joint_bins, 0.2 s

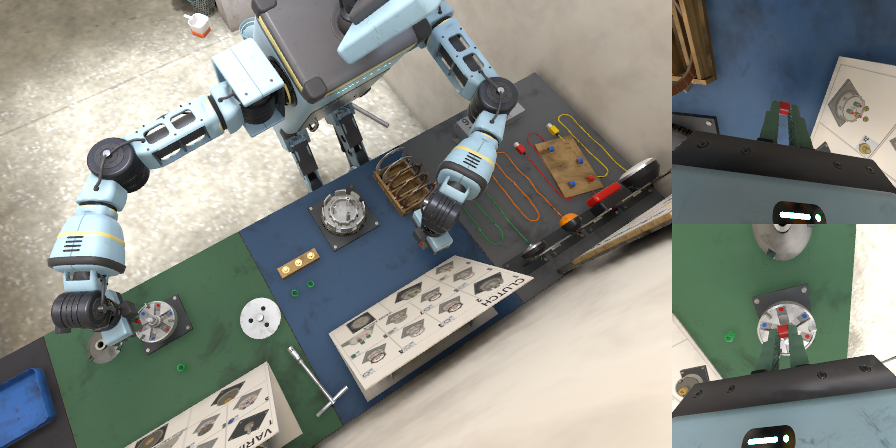R joints 104 96 -81 63 -87 87 -119, 300 -777 112, 0 0 -100, -100 8 0, 14. L joints 113 0 -94 68 -94 84 -31, 540 -53 58, 1 0 -100, 99 -16 1, 14. Torso joints 395. Base. Camera 686 -441 1053, -31 21 -93, 58 82 -1

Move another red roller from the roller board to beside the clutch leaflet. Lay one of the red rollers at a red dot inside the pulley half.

123 128 122 127 134 118 127 1 123 127 125 125 125 123 127 0 128 128 128 128
